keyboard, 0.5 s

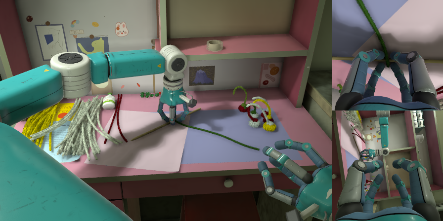R 176 362 430, -58 -9 81, 67 -62 41, 30, tips 0 -22 123, 22 0 123, 0 22 123, -21 0 123. L 10 569 876, -1 100 7, -10 7 -99, 20, tips 0 16 122, 17 0 123, 0 -17 123, -17 0 123. Camera 582, -1 52 85, 100 2 0

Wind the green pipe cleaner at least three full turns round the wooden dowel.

R> x1 L> f1 z3 thumb 0 2 0
